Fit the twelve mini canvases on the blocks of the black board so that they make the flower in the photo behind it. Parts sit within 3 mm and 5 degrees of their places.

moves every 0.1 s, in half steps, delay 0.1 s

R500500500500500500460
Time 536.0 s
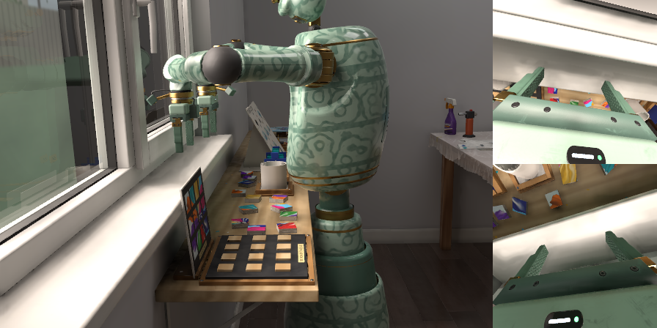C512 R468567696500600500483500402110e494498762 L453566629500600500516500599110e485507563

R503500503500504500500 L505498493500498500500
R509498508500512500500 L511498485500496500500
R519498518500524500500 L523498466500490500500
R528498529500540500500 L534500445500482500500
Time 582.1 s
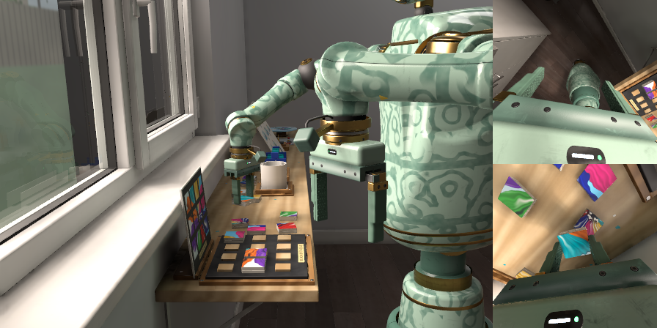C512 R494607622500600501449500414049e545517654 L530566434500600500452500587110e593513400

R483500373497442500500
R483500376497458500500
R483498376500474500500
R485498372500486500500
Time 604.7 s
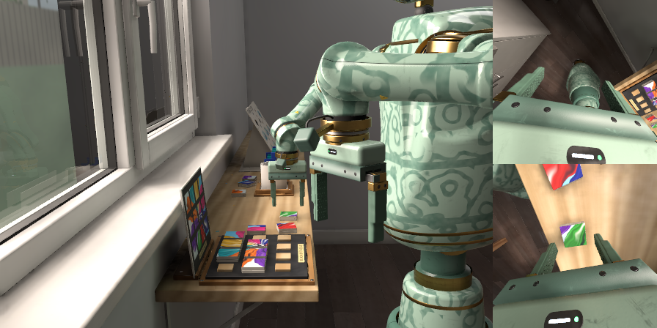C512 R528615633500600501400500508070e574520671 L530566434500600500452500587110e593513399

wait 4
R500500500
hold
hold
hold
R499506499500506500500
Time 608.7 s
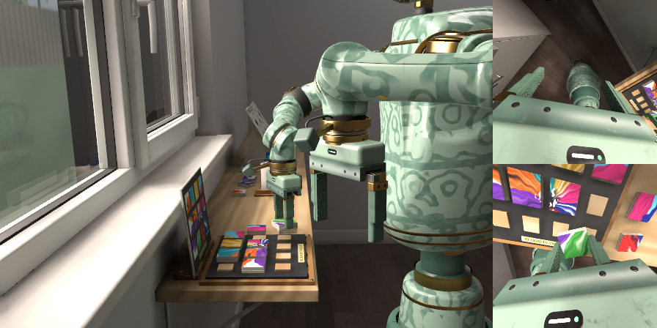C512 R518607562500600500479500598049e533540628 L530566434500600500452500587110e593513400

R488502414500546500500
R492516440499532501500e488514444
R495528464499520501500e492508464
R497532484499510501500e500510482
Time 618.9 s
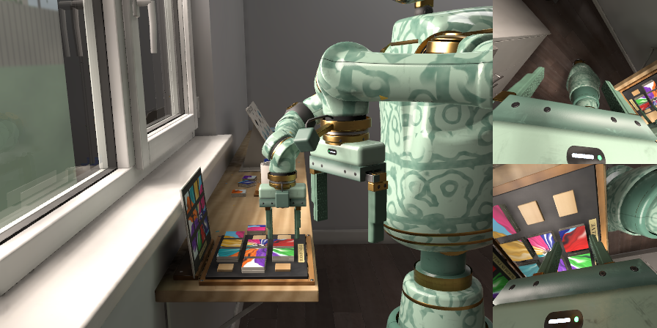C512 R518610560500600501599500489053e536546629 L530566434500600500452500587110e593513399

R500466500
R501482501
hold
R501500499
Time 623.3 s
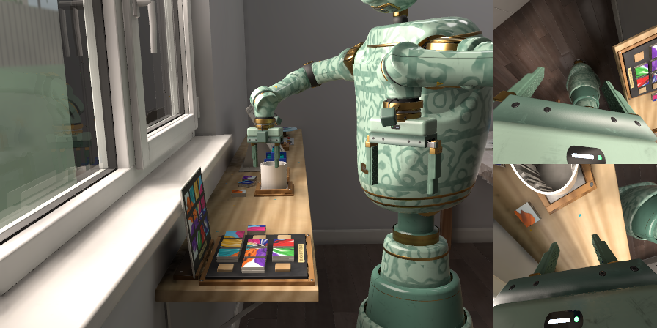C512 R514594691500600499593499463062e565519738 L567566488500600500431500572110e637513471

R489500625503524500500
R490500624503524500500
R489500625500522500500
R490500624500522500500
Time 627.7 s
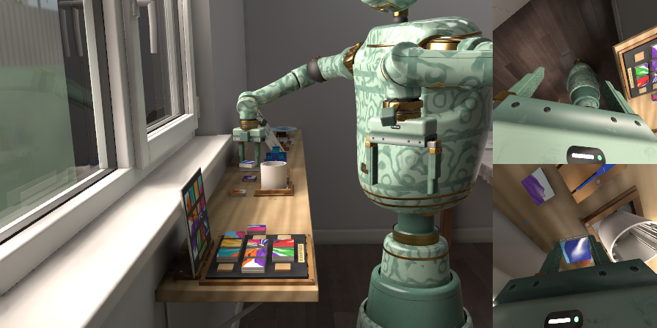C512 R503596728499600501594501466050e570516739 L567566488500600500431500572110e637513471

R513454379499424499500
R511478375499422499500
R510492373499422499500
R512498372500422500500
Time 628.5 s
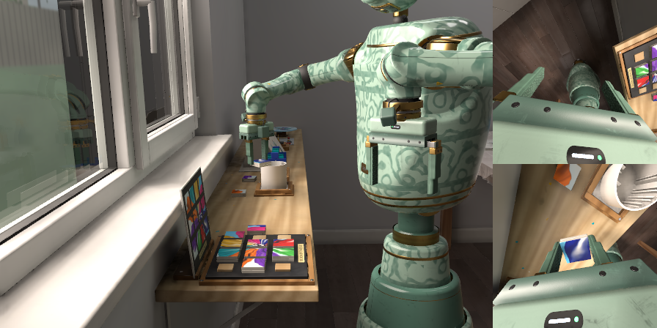C512 R508590675499600501570500571050e553524731 L567566488500600500431500572110e637513471

R511498375499424499500
R511500377499424499500
R513500379500426500500
R513498376500426500500
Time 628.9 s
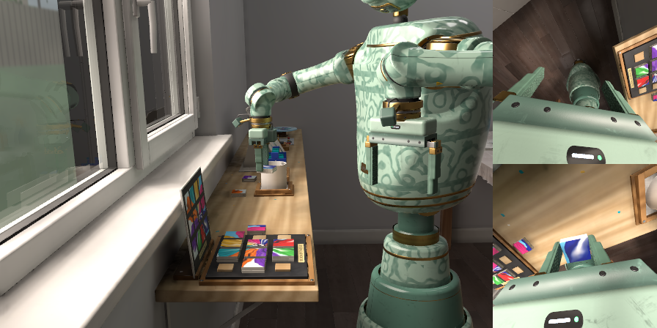C512 R511590648500600500520500598050e536530716 L566566488500600500431500572110e637513471

R511498375499424501500
R513498376499424501500
R513498376499424501500
R513498376499424499500
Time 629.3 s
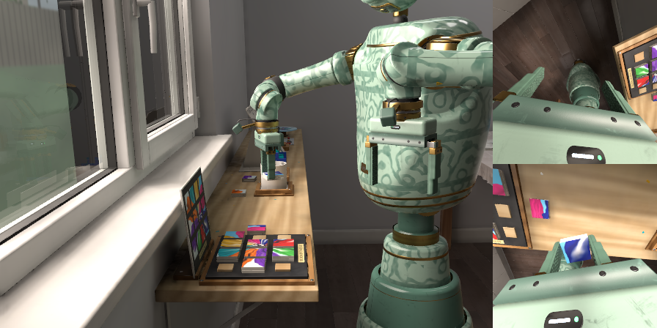C512 R514590621500600500464500593050e521530693 L566566488500600500431500572110e637513471

R513498376499424499500
R513500376497424500500
R513510379499426501500
R514524380499426501500
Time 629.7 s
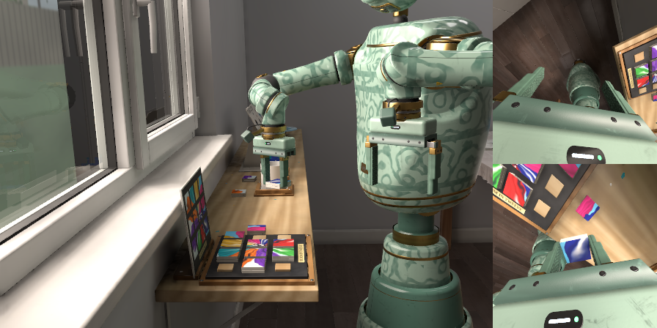C512 R516591595500600501419500559050e515528666 L566566488500600500431500572110e637513471

R512548390497430500500
R508570410497440500500
R505584437497456500500
R502582460497472500500
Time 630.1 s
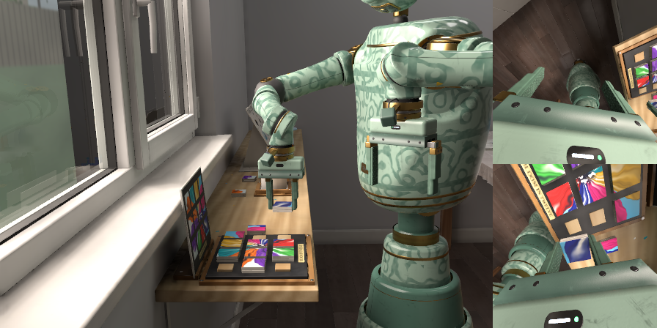C512 R518604575500600501402500518050e519532645 L566566488500600500431500572110e637513471

R502564482
R502542496499498501500
R500522503
hold
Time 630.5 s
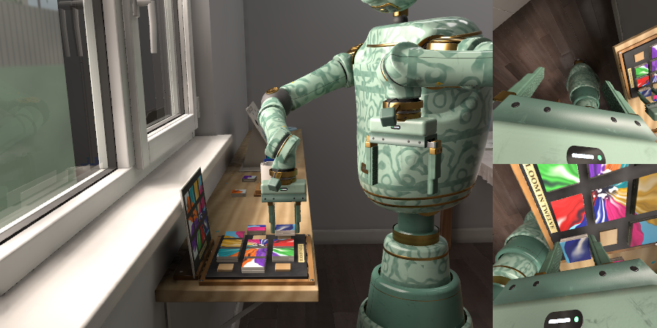C512 R519614573500600500401500512050e522538641 L567566488500600500431500572110e637513471

hold
hold
R499502501
R496504501500498500500
R496508501500496500500
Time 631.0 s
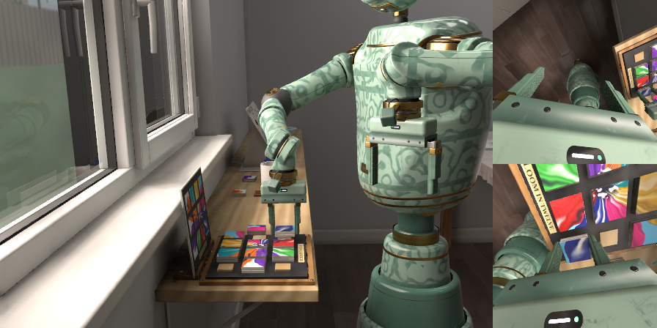C512 R518615573500600500401500512050e522538642 L567566488500600500431500572110e637513471

R499510501
R500510500
R500510500
R500508500
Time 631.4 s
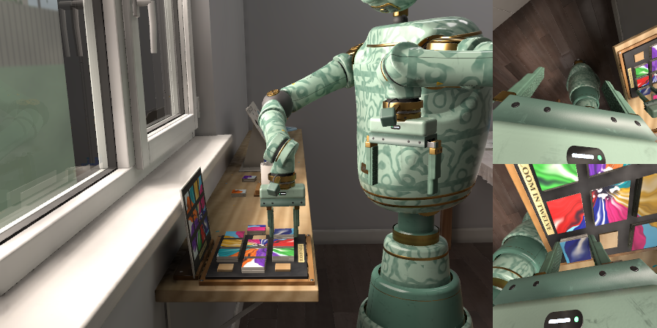C512 R518617573500600500401500510050e522539641 L567566488500600500431500572110e637513471

R500508500
R500504500
R500502500
hold
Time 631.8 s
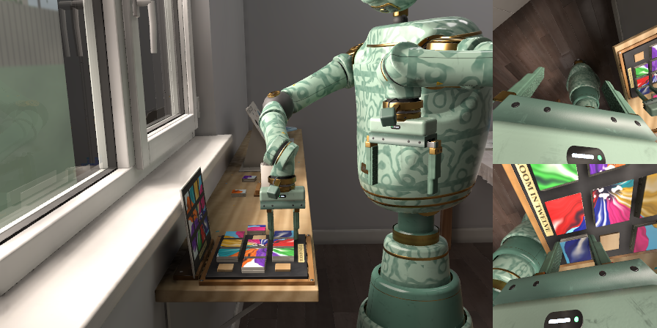C512 R518618573500600500401500510050e523540641 L567566488500600500431500572110e637513471

hold
R500500500499500499510
R500500500499500499506
R500498500
R500494500
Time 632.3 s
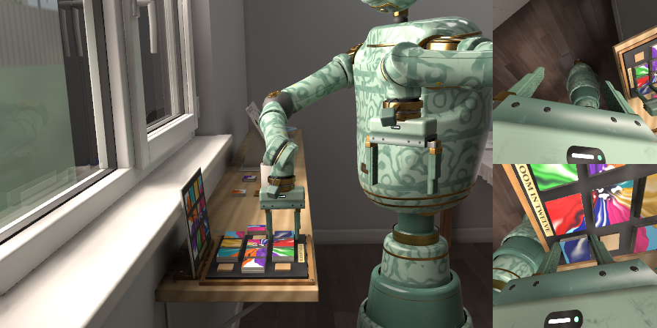C512 R518618573501600500401501510056e523540641 L566566488500600500431500572110e637513471

R501484501
R501474501
R500458503
R497448508e486476515
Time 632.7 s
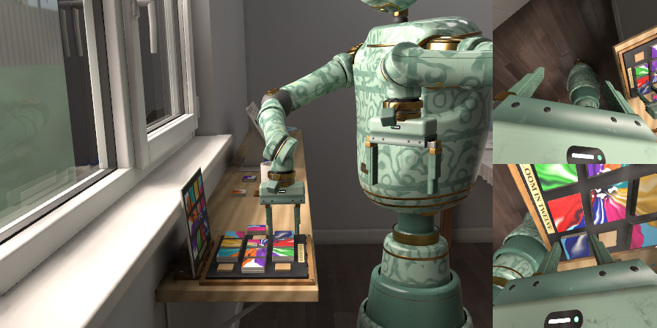C512 R518613573501600499401501510056e521537642 L566566488500600500431500572110e637513471

R487460525
R478480544500498500514
R465494569
R456498585
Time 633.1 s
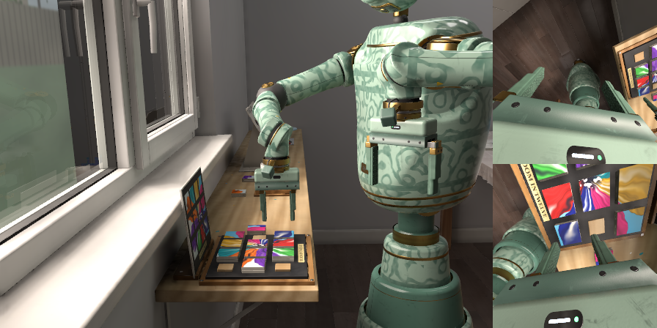C512 R513607582500600499400500510070e518533652 L567566488500600500431500572110e637513471

R454500592501498499500
R455504588
R463516570501498501500
R475530550501498501500
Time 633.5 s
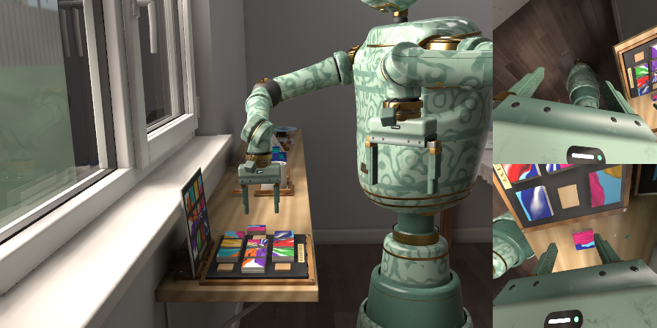C512 R504608600500600499400501508070e516532668 L566566488500600500431500572110e637513471

R487536525
R495532510
R500518503
hold
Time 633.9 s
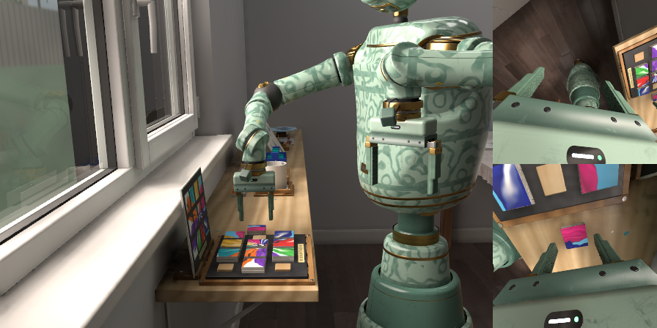C512 R502615604500600500400500508070e517535669 L566566488500600500431500572110e637513471

hold
R501508499500502500500
R501518499500504500500
R501526499500504500500
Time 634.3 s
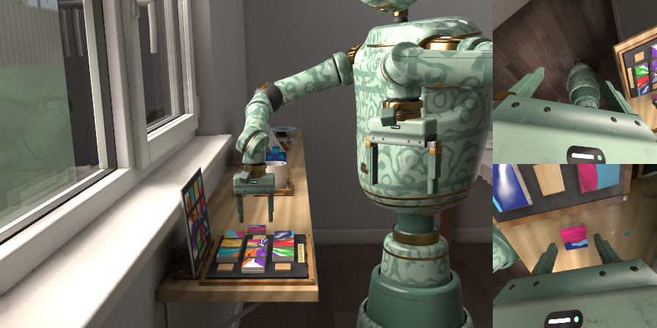C512 R502617604500600500400500509070e518536669 L567566488500600500431500572110e637513471

R501530501
R501524501500502500500
R501516499500502500474
R499508499
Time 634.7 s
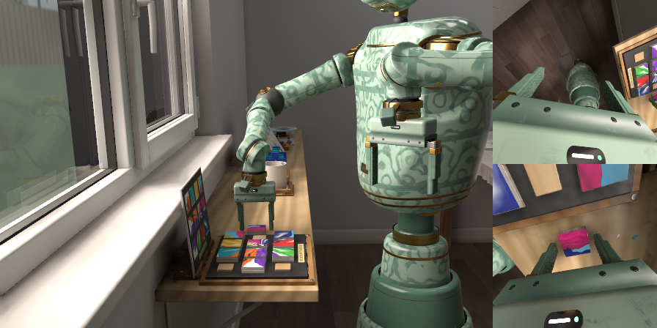C512 R502622604501600500401501511061e519539668 L566566488500600500431500572110e637513471

hold
R499500501
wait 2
R500500500499500501490
hold
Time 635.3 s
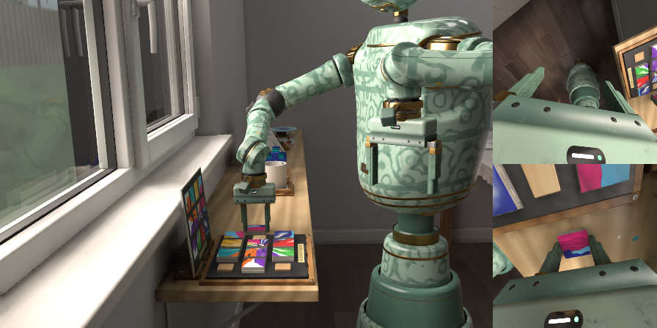C512 R502622603501600500401501511050e519539668 L567566488500600500431500572110e637513471

hold
R500486500
R500468500500502500500
R500450494500512500500
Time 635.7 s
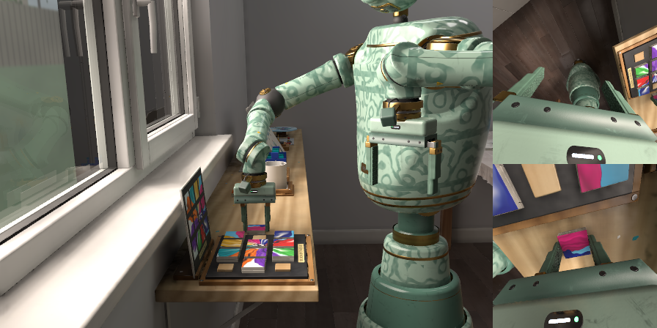C512 R502620603500600499401500511049e518538668 L566566488500600500431500572110e637513471

R502442487500528500500
R501456475501550499500
R501478462501570499500
R501492451500584500500e508526461
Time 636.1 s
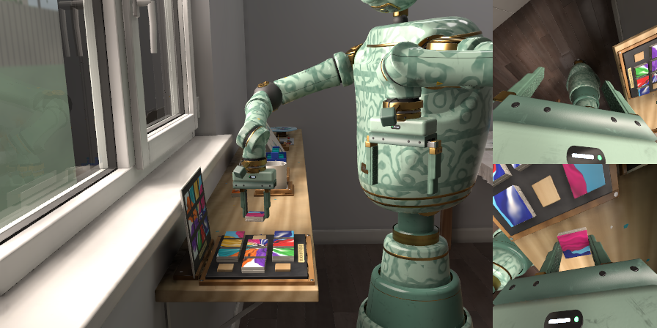C512 R502611599500600500408500538049e517535665 L567566488500600500431500572110e637513471

R502498448500592500500
R503500446500594500500
R502500445500596500500
R502500448499592501500
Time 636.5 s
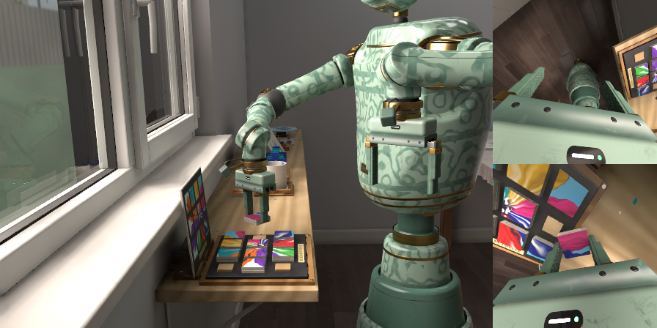C512 R502610588500600500452500588049e520541654 L566566488500600500431500572110e637513471

R503500455499582501500e511508455
R503504468500562500500e509502465
R501508480500542500500
R501518489500522500500
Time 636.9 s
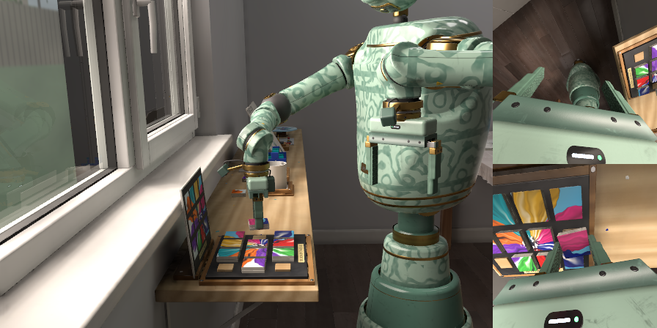C512 R502611579500600500504500600049e522543647 L567566488500600500431500572110e637513471

R499524496500508500500
R500516500
hold
hold
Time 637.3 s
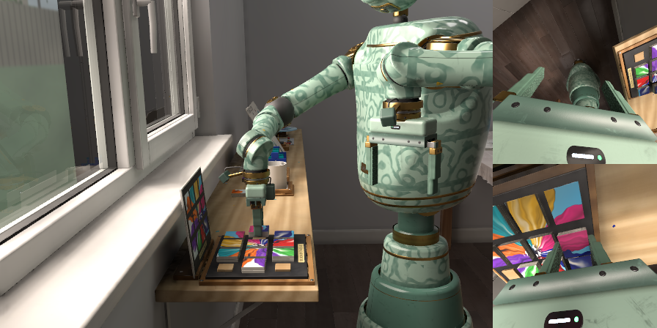C512 R502615578500600500511500599049e523544645 L566566488500600500431500572110e637513471

hold
R501502501
R501506501
R501508501
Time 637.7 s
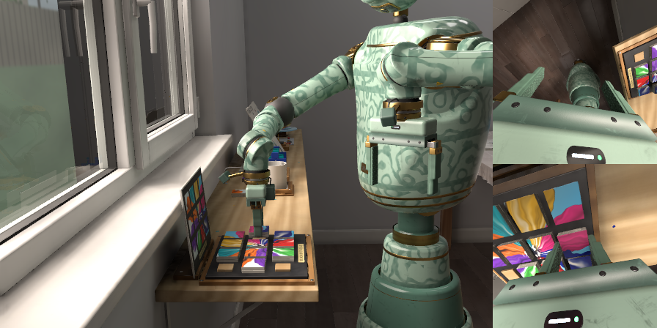C512 R502616579500600500511500599049e524545645 L567566488500600500431500572110e637513471

R501508499
R501510499
R501510501
R501510501
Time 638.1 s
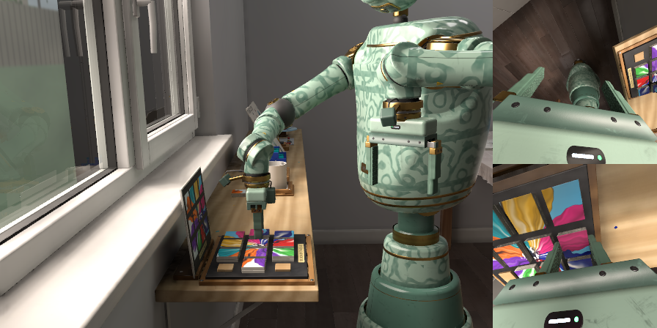C512 R502618578500600500511500599049e524546645 L567566488500600500431500572110e637513471

R500508500
R500504500
hold
hold
R501502501500500500510
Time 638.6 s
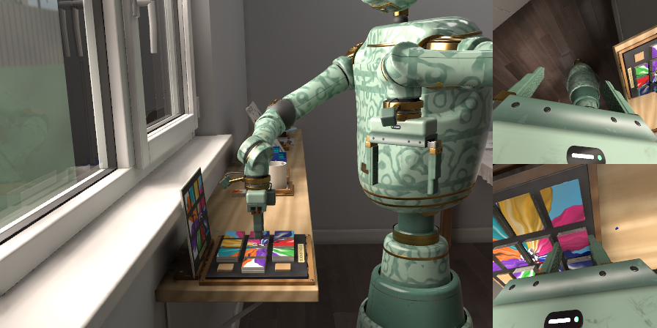C512 R502618578500600500511500599049e525546645 L567566488500600500431500572110e637513471

R501500501500500500504
hold
R500496500
R500494500
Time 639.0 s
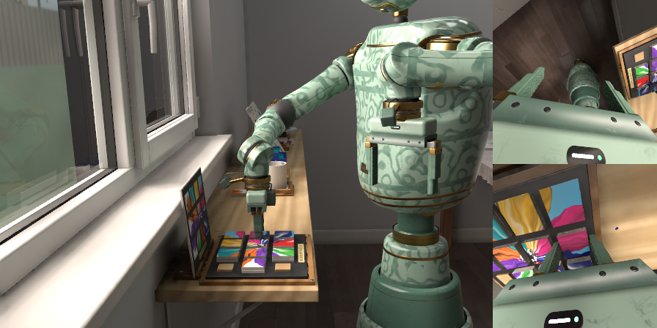C512 R502618579500600500511500599053e525546645 L567566488500600500431500572110e637513471

R500494500
R500486500
R501472501
R501446504500502500500
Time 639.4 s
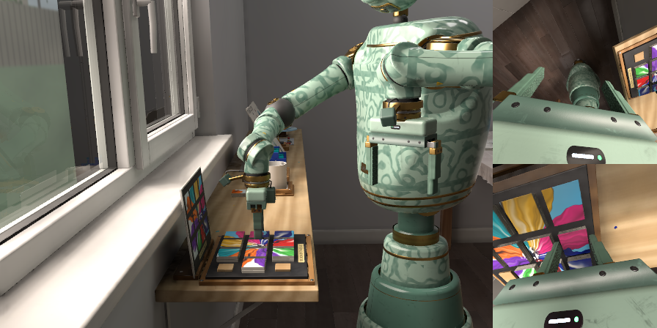C512 R503615578500600500511500599053e523545646 L566566488500600500431500572110e637513471

R501422510500506500500
R501408528500516500500
R500408551500528500517
R500420581500542500500
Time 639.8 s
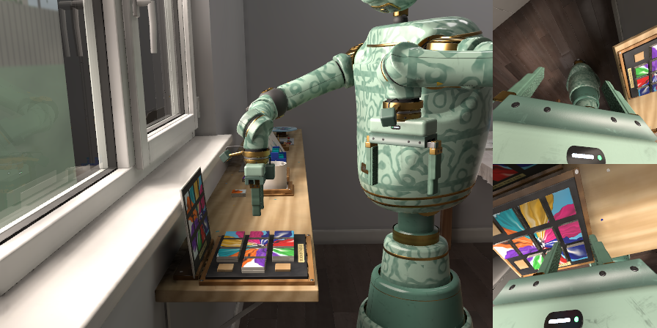C512 R502597584499600500523501597069e518536655 L566566488500600500431500572110e637513471

R500444602501554499500
R502468619501560499500
R501488625500562497500
R500500629500564497500e531520619
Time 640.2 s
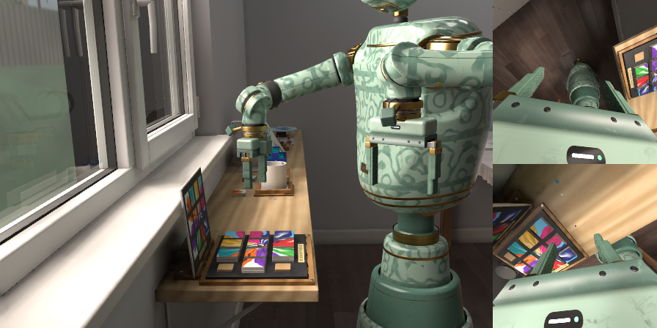C512 R502589608499600499560501580070e518534678 L566566488500600500431500572110e637513471

R501502630501566499500
R501502628501564499500
R500500629501564499500
R501502630501564499500
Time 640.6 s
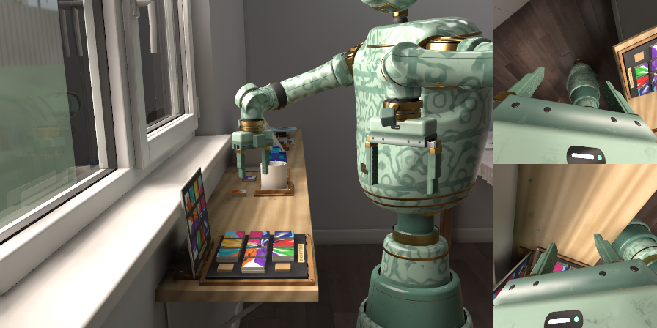C512 R502589635500600499590501543070e528536703 L567566488500600500431500572110e637513471

R503502629501564499500
R503502629501564499500
R501502628501562499500
R500500626500562500500
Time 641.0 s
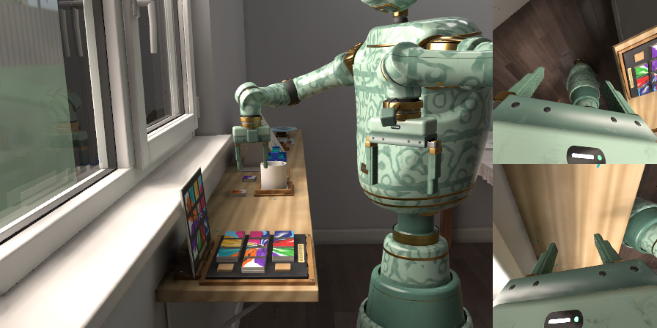C512 R503589663500600500600500496070e544534722 L567566488500600500431500572110e637513471

R501500625500562500500
R501500625501562499500
R501500625501562499500
R501500625500562500500
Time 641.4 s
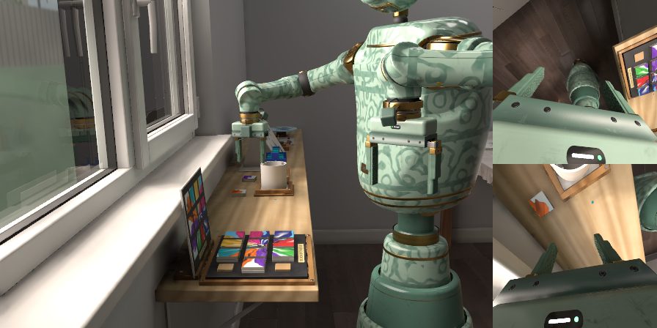C512 R503589690500600500587500451070e559526734 L567566488500600500431500572110e637513471

R501500625500562500500
R501500625501564499500
R501500625501562499500
R501500625500562500500
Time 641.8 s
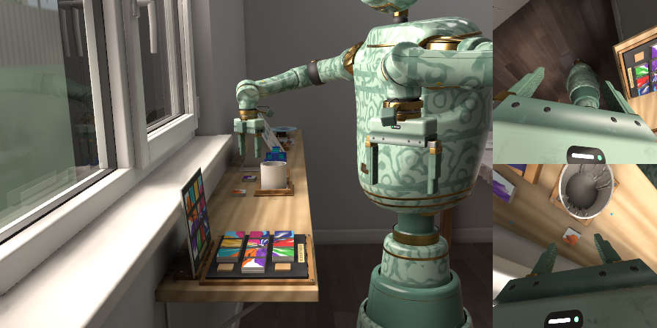C512 R502589717500600500555500417070e569518739 L567566488500600500431500572110e637513471

R501502625500562500500
R501512625500562500500
R502526622500562500500
R501552612501560499500
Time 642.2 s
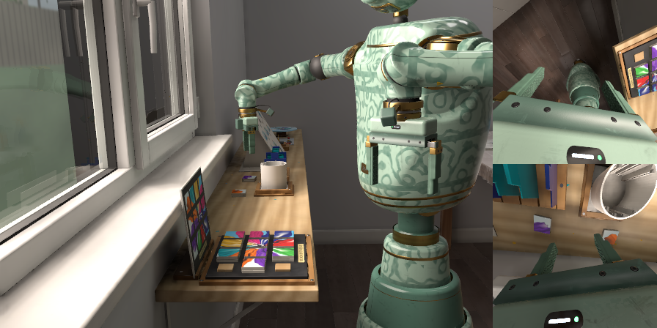C512 R503591744500600499511499401070e571515740 L567566488500600500431500572110e637513471

R500576599501554499500
R500588575500542500500
R500588551503530500500
R501568526503516500500
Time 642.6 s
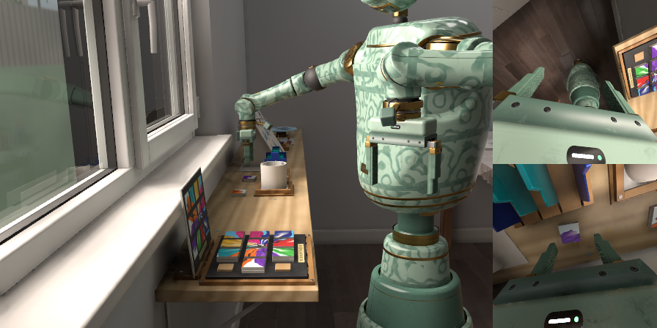C512 R503608762500600499478499402070e564527736 L566566488500600500431500572110e637513471

R500544508
R499522499
hold
hold
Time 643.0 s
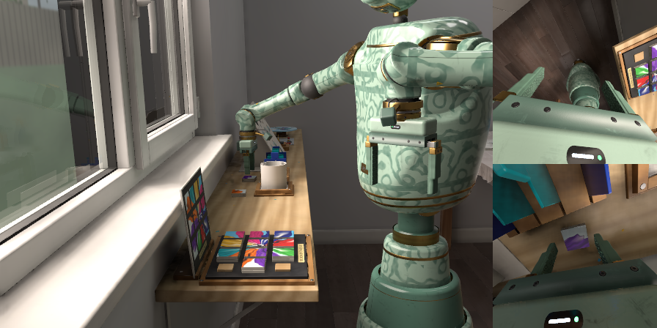C512 R503614763500600500476500403070e562531734 L566566488500600500431500572110e637513471

hold
R500508500
R499516501e489506494
R499524501500498500500
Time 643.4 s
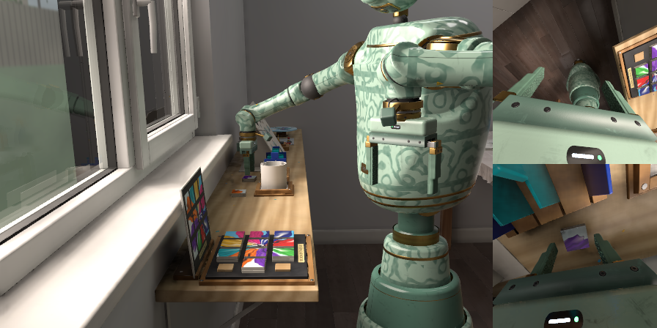C512 R503616763500600500476500403070e561532733 L567566488500600500431500572110e637513471

R499526501
R500524500
R501516499500500500473
hold
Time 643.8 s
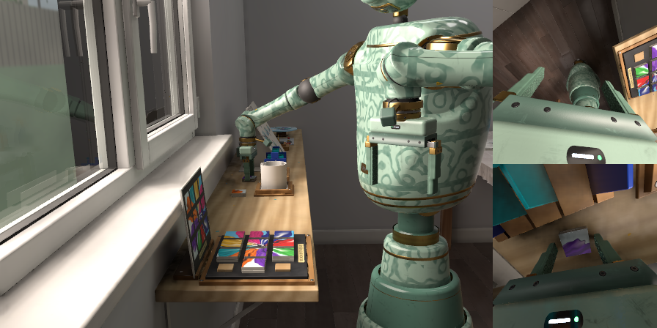C512 R502621763500600500477500403070e559535731 L566566488500600500431500572110e637513471

R500502497
hold
hold
hold
R500498500500500500490
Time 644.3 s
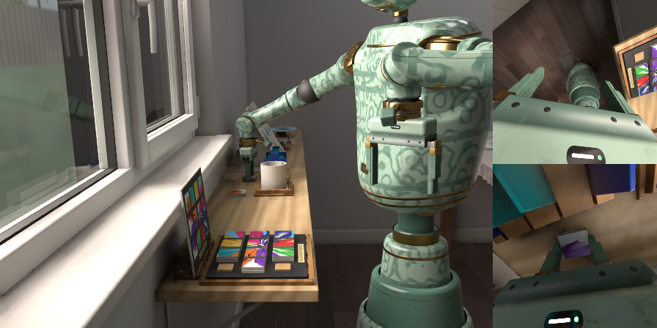C512 R502621763500600500477500403050e559535731 L567566488500600500431500572110e637513471

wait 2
R500500500
hold
R500492500
R500478500
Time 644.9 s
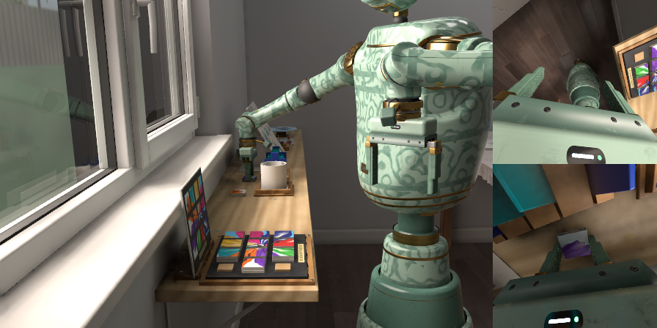C512 R502621763500600500477500403049e559535731 L566566488500600500431500572110e637513471

R500452494500494500500
R502426485500482500500
R503406468500462500500
R506398447499442501500
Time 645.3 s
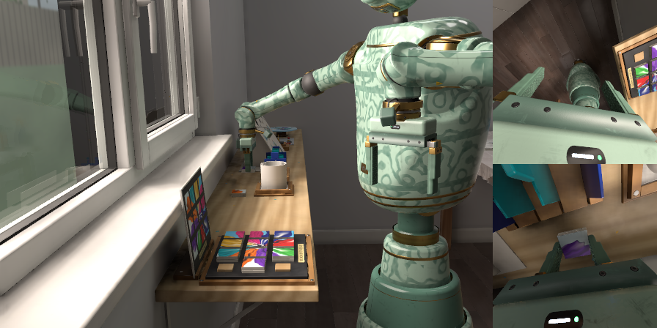C512 R502607759500600501491501400049e565525737 L567566488500600500431500572110e637513471

R508394428499424501500
R509394414500412500500
R508394404499406499500
R510396403499406499500
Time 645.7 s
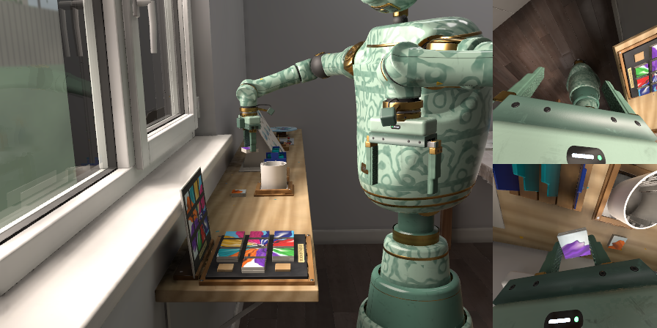C512 R504584741500600501550501414049e574511740 L567566488500600500431500572110e637513471

R510408403500406500500
R510424403500404500500
R508448401499404499500
R507474400499404499500
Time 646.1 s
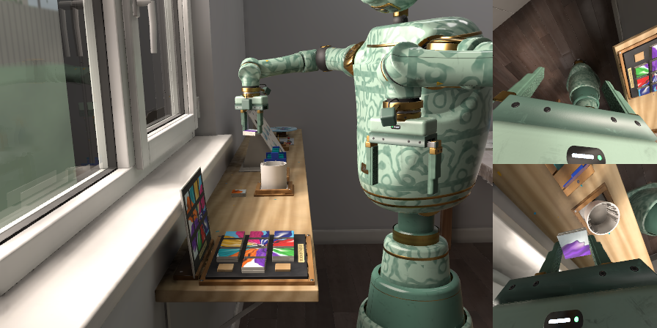C512 R506568721500600501594500466049e575508741 L567566488500600500431500572110e637513471

R508492401500404500500
R508498404499406501500
R507498403497406500500
R508498401500408500500
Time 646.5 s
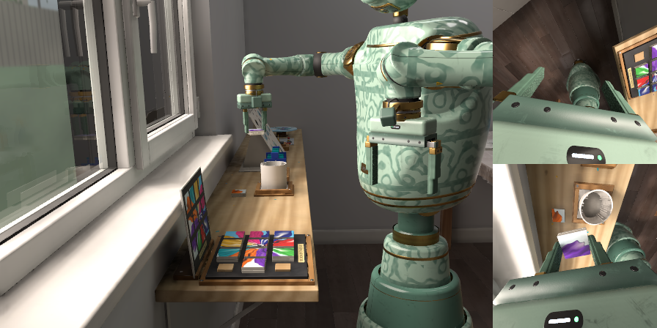C512 R508567700500600500593500536049e568515739 L567566488500600500431500572110e637513471

R508500401500406500500
R508500404500406500500
R508498413500412500500
R506498422500420500500
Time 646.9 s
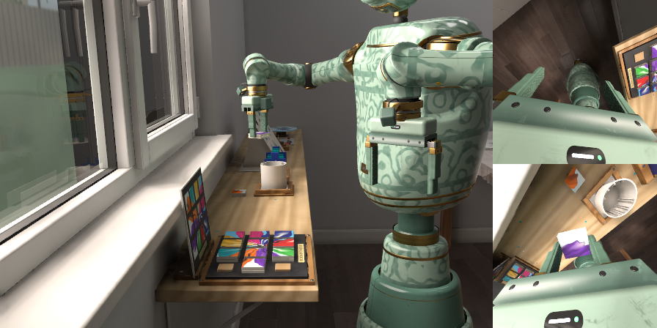C512 R510567679500600501550500587049e556524733 L567566488500600500431500572110e637513471

R505500442500438500500
R504500462499458499500
R503500479497478500500
R502500493499492501500
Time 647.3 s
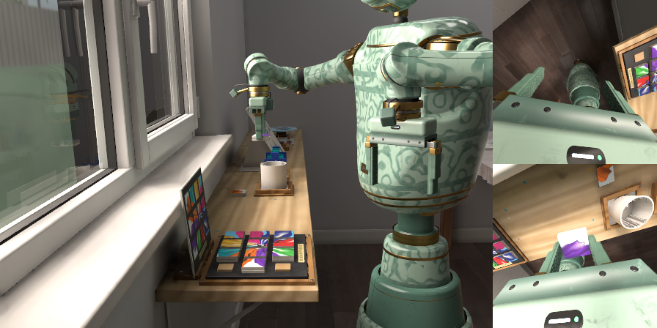C512 R510567670500600500518500598049e550526729 L566566488500600500431500572110e637513471

hold
hold
R500498500
B501503500
B503512500
